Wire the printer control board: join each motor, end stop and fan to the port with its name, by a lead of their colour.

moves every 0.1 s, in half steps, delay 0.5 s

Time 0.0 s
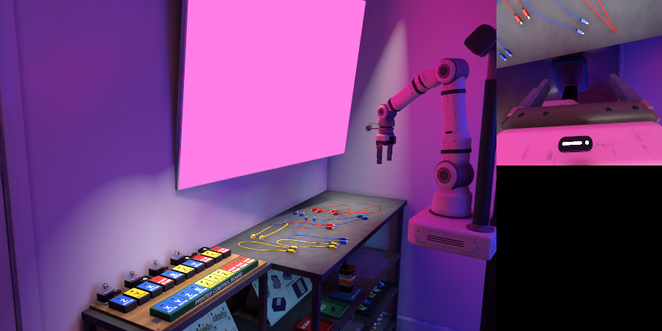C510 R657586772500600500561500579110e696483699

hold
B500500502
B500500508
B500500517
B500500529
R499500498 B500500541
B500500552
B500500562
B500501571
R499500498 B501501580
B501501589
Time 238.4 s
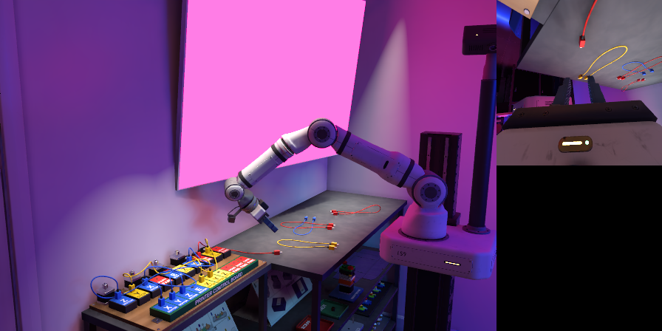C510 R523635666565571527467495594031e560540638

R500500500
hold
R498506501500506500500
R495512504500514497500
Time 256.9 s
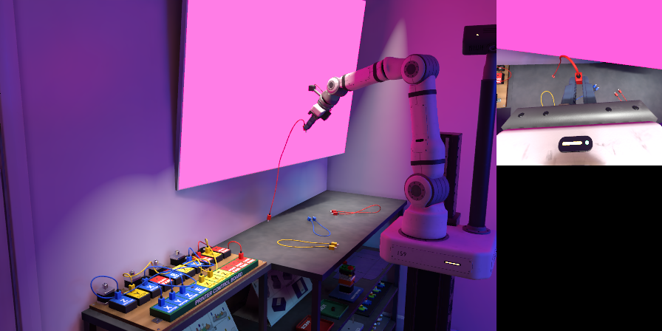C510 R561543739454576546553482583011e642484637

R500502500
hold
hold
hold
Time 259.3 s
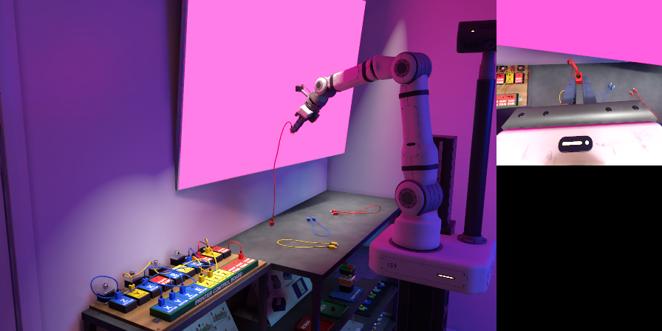C510 R545544714454576546553482583011e626484611

hold
hold
hold
hold
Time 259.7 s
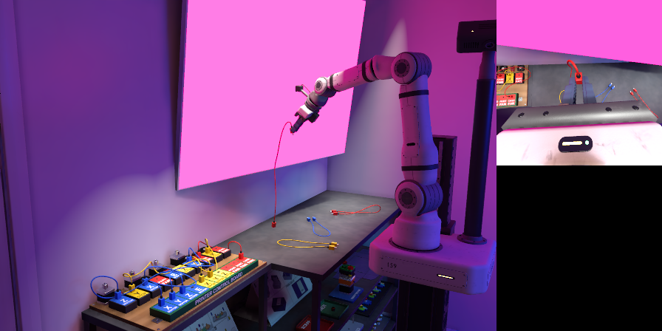C510 R545544713454576546553482583011e626484611

R476500512501500504500
R449504523502500512500
R428516522501502517500
R423528506498502520500
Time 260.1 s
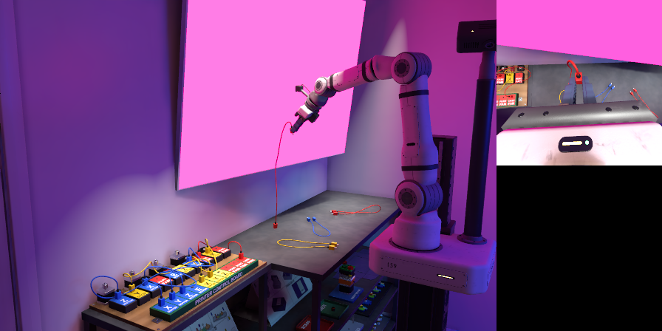C510 R545544714454576546553482583011e626484611

R438534483495500517500
R460538466496500511500
R474540449495498507500
R476542435492498506500
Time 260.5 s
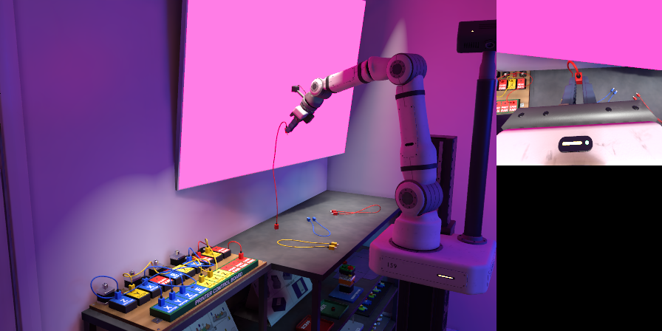C510 R538544717450573546554485583011e623484615

R469544425492496506500
R462544418493496508500
R460540414493494508500
R461534416493494508500
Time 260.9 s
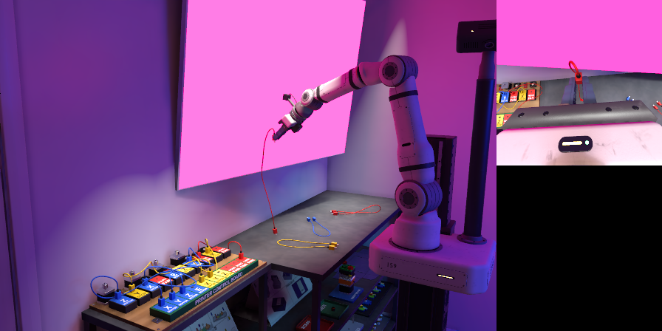C510 R526552712443569545556492583011e618486618

R466526432
R471522444497496502500
R469528438495496504500
R463540425494496505500
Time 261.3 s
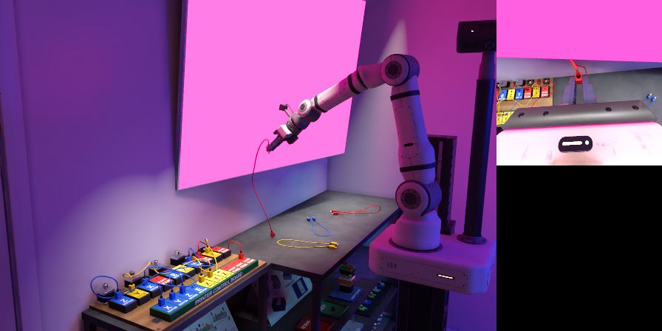C510 R519562696438568540554499584011e618485615

R459552417494496502500
R461560419494496499500
R463566425494498499500
R468568431495500497500
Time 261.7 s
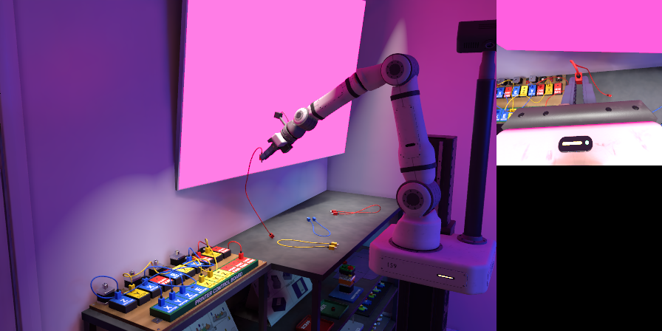C510 R512568682435567536551504586011e617485612

R474562442
R480552452498500497500
R482552455496500495500
R481560454498502494500
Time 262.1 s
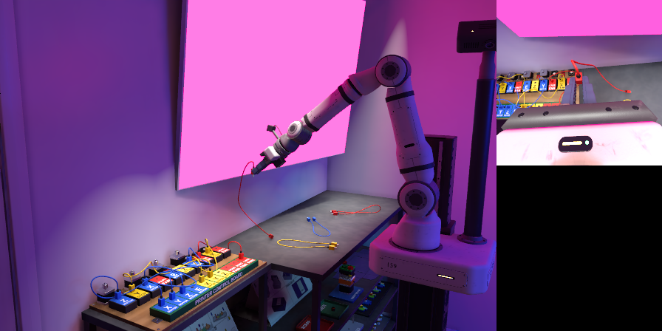C510 R503580665433567532549508587011e612486612

R476572448499502493500
R474578442501500492500
R474582439502500493500
R474582439502502493500
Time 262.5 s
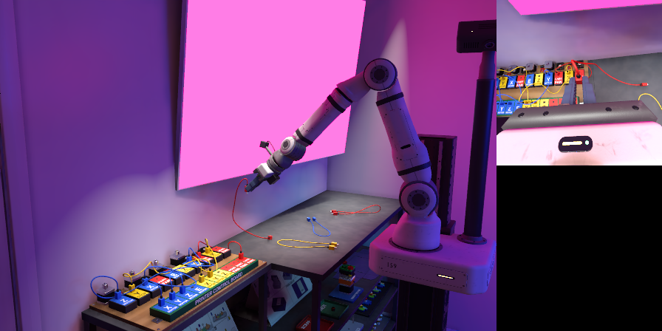C510 R498593653435569531550509586011e602489612

R475584440505502493500
R478586446505502493500
R483592460
R490594475503500498500
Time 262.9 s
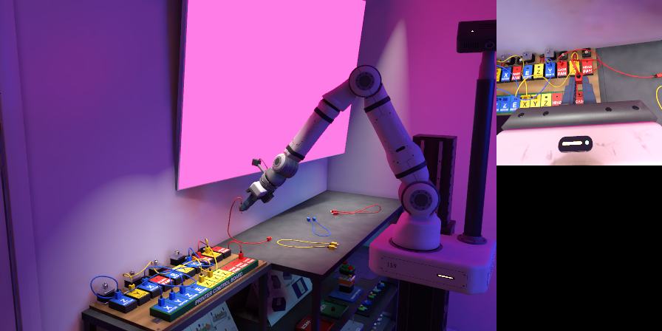C510 R493609641439573531551506586011e590494610

R496580488
R499556496500500500500
R500528500
hold
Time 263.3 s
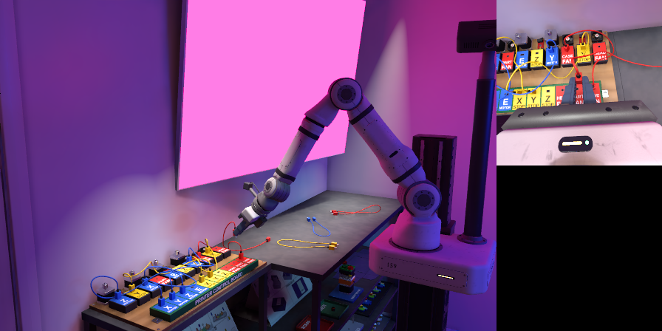C510 R488627629443575535553501585011e573503605

hold
hold
hold
R501510502506500511500
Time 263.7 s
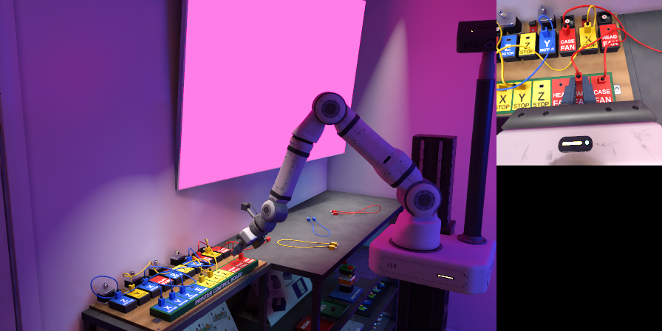C510 R487643627444575535553500585011e561514603

R500518503512500518500
R500518500508500514500
R499512498
R500510500
R500512500
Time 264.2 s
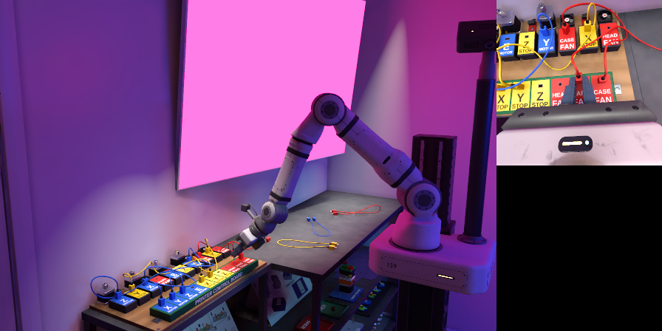C510 R487643627443574536553500585011e560515604

R500516500
R500518500
R500526500
R500526500
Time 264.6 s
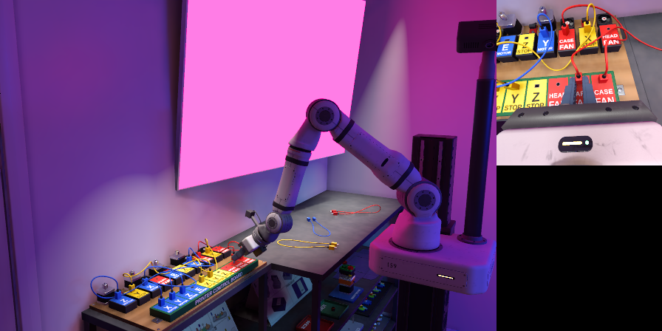C510 R487647627437568539553500585011e556519602

R500520500
R500524500
hold
hold
